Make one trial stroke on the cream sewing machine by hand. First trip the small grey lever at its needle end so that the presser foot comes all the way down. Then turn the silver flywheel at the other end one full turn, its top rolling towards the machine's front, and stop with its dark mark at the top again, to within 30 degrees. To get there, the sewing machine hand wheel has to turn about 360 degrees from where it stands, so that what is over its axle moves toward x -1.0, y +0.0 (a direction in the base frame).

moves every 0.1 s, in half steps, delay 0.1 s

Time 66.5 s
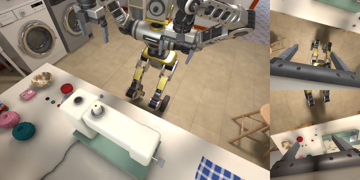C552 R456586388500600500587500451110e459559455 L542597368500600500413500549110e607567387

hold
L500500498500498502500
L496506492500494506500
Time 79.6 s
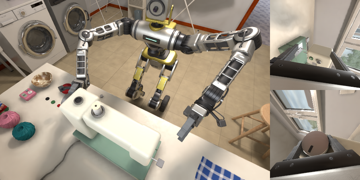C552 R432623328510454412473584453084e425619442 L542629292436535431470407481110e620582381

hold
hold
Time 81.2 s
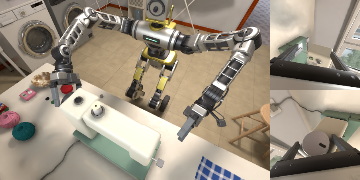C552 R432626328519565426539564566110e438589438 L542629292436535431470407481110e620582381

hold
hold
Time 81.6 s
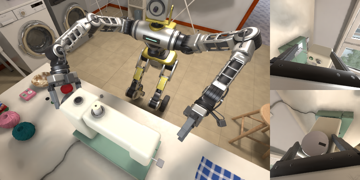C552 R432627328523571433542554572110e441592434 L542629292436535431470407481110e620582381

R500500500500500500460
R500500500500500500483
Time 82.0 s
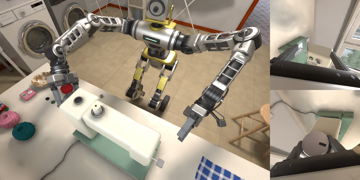C552 R432627328523571433542554572084e441592434 L542629292436535431470407481110e620582381

R498500498475500517500
R496500498459500526500
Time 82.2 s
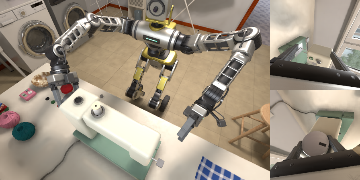C552 R432627328521569431541557571084e439592435 L542629292436535431470407481110e620582381

R496498496444500533500e448496565
R496496496436500539500
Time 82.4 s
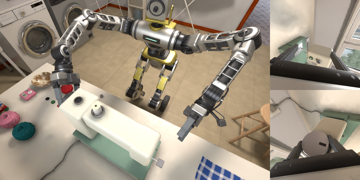C552 R432626328515560421536571561084e434590442 L542629292436534431470407481110e620582381

R498496496432498540500
R500496498432498540500e475530511
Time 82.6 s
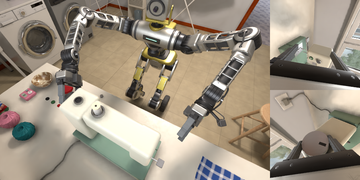C552 R432626327508541409524588542084e429590448 L542629292436535431470407481110e620582381

R500496498432498540500e464576500
R500496498432500540500e462612494
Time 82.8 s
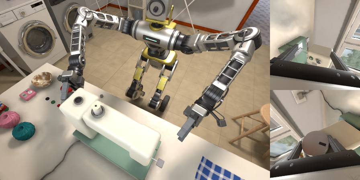C552 R432625327504516401510598517084e427592450 L542629292436535431470407481110e620582381

R498496498430502542500
R500496500436502539500
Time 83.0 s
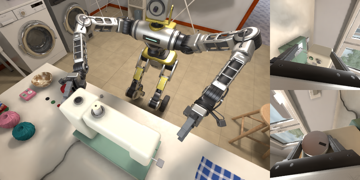C552 R432624327504491400495599491084e423604449 L542629292436535431470407481110e620582381

R500498500448502531500
R500500500467502520500
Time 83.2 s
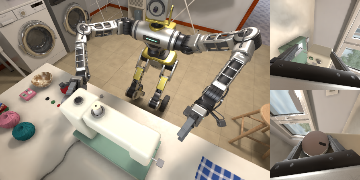C552 R432624327507467406481592466084e423614446 L542629292436535431470407481110e620582381

R500502500485502509500
hold
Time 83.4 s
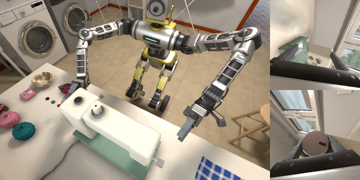C552 R432623328510455411474585454084e424619442 L542629292436535431470407481110e620582381

hold
R500502500500502500526
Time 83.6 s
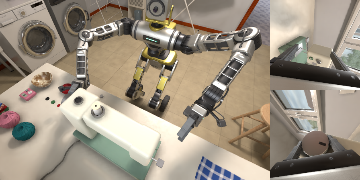C552 R432623328511454412473584453084e425619442 L542629292436535431470407481110e620582381

hold
hold
